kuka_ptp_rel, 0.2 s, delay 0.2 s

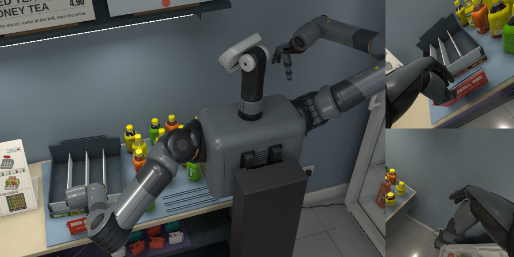R joints 49 130 -42 128 -73 47 -153, 441 -299 497, 0 0 -100, 100 -1 0, 96, tips 17 -13 122, 29 106 123, 6 107 125, -18 107 121. L joints -50 56 11 113 57 -29 -2, 299 522 122, -4 0 -100, -100 0 4, 18, tips 17 -30 123, 25 -64 125, 6 -64 124, -13 -40 66. Torso joints 917. Camera -858 415 1476, 73 -19 -66, -28 -96 -3

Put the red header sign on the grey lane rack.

R: PTP_REL {A1 0.17, A2 0.31, A3 -0.28, A4 0.14, A5 0.23, A6 -0.21, A7 -0.23}
L: PTP_REL {A1 1.05, A2 -0.38, A3 -1.23, A4 -1.39, A5 -0.17, A6 0.71, A7 -0.55}
L: GRIP(7.6)
L: SET_thumb({thumb_x 0.1, thumb_y -1.0, thumb_z 1.0})
L: SET_index({index_x -0.2, index_y 2.0, index_z 0.1})
L: SET_middle({middle_x 0.0, middle_y 2.6, middle_z 0.1})
